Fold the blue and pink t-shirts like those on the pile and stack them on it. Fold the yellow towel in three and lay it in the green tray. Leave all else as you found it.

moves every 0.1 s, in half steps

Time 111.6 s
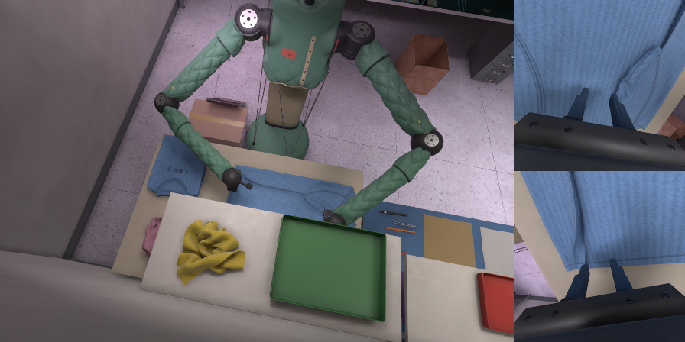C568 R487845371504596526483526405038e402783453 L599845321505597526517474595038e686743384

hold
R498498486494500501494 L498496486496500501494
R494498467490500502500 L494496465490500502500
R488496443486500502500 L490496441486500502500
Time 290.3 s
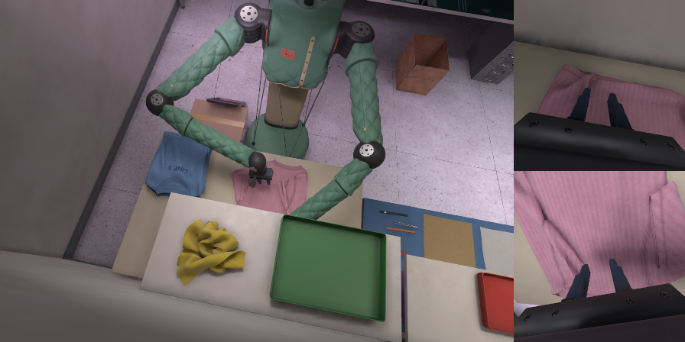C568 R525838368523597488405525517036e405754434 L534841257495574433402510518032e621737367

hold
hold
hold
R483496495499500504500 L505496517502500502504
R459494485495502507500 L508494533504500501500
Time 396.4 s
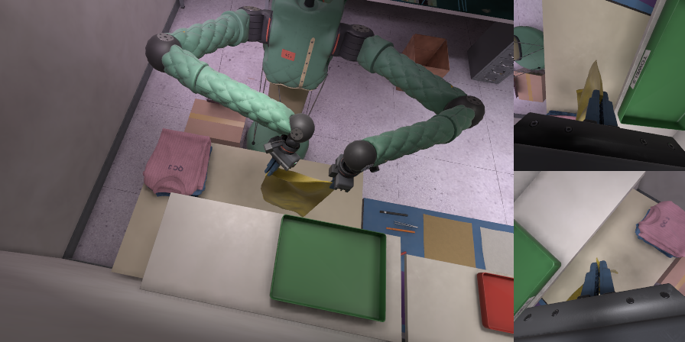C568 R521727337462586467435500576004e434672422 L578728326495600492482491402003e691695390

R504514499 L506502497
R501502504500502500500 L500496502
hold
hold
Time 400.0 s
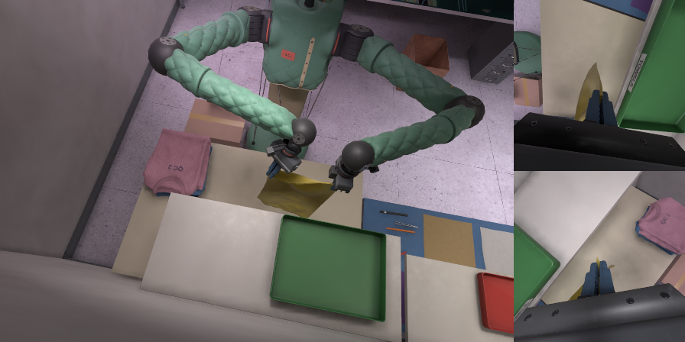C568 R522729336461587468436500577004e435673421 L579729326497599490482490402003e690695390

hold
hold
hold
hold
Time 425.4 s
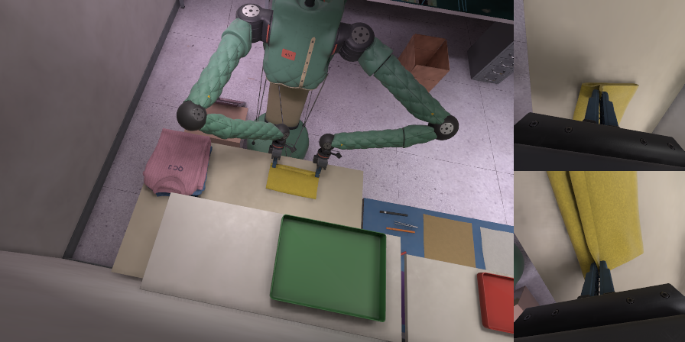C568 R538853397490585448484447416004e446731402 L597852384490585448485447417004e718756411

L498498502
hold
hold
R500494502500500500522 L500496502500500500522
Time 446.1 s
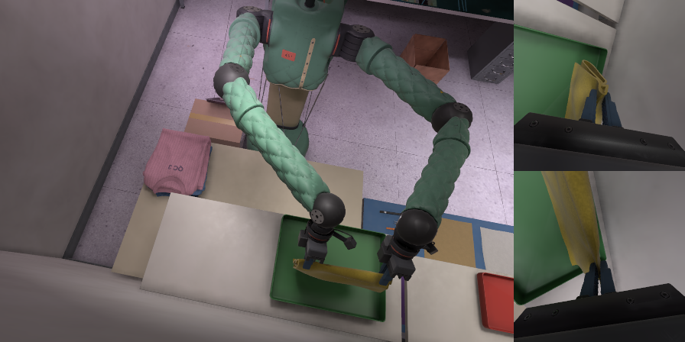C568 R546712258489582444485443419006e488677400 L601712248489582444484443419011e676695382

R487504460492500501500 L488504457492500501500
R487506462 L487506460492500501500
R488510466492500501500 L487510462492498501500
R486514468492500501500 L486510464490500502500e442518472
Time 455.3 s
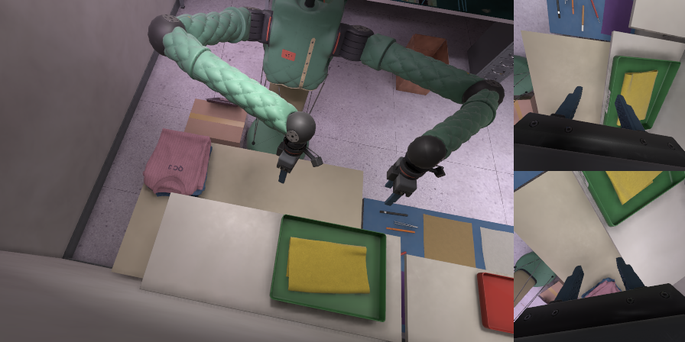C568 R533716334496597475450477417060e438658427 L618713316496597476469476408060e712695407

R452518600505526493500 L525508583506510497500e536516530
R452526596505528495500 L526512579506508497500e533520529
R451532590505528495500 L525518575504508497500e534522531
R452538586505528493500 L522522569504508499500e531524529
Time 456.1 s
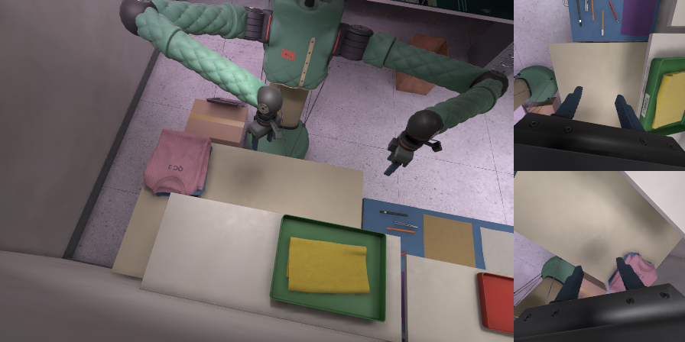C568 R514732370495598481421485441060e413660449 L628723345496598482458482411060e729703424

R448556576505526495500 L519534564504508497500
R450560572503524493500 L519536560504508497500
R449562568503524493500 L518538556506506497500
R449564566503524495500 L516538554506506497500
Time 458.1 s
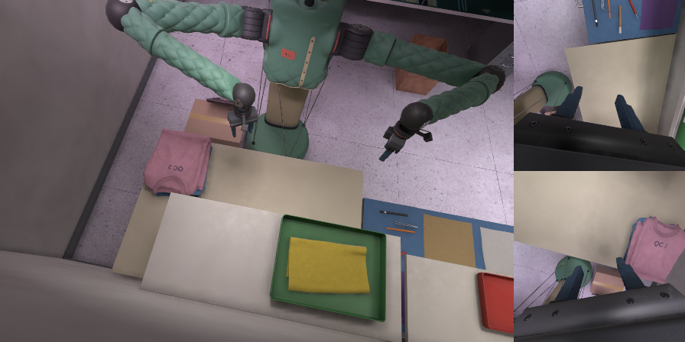C568 R495755393497599487406493467060e392673467 L635738365497599487449487415060e740712439

hold
hold
hold
hold
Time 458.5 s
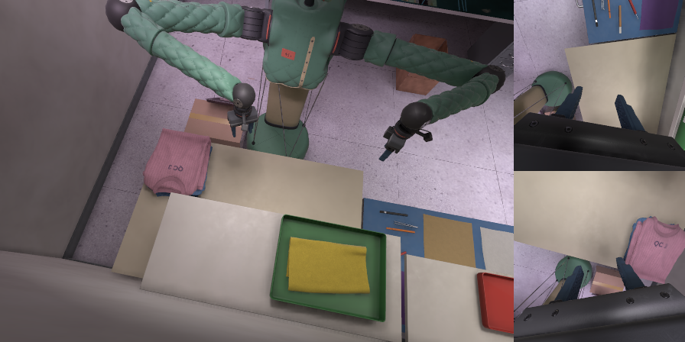C568 R495755394497599487406493467060e392673467 L635738365497599487449487415060e740712439

done
